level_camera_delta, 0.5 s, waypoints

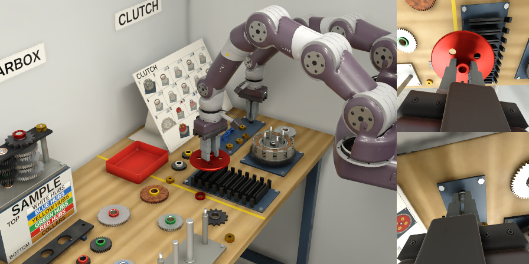R 202 981 1841, -1 100 0, 84 0 -54, 11. L 35 873 1394, 0 100 0, 72 0 69, 25. Base. Camera 1019, 0 50 87, 100 0 0

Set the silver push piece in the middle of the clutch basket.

R511442448500500500489 L500499500500500500475 B500500500
